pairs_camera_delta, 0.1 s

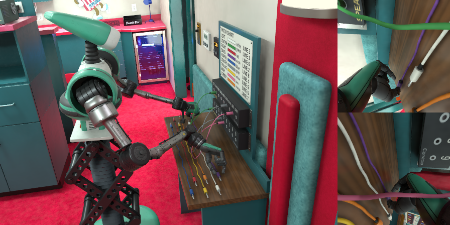R 225 264 1347, 17 92 -36, 98 -13 12, 12, tips 15 28 124, 15 66 126, 6 43 74, -10 41 66, -22 39 59. L 149 17 1903, -3 34 94, -99 11 -8, 11, tips 16 -28 124, 15 -66 125, 7 -43 74, -10 -40 66, -21 -39 60. Base. Camera 1638, -8 -91 -41

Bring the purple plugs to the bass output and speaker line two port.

R: position x=+1 y=+8 z=+4 rotation rx=+0.0 ry=-0.1 rz=-0.1 grip=+1 thumb thumb_x=+1 thumb_y=+0 thumb_z=+0 index index_x=+0 index_y=+0 index_z=+0 middle middle_x=+0 middle_y=+0 middle_z=+0 ring ring_x=+0 ring_y=+0 ring_z=+0 little little_x=+0 little_y=+0 little_z=+0 | L: position x=+0 y=+8 z=+5 rotation rx=+0.0 ry=+0.0 rz=-0.1 grip=-1 thumb thumb_x=+1 thumb_y=+0 thumb_z=+0 index index_x=+0 index_y=+0 index_z=+0 middle middle_x=+0 middle_y=+0 middle_z=+0 ring ring_x=+0 ring_y=+0 ring_z=+0 little little_x=+0 little_y=+0 little_z=+0
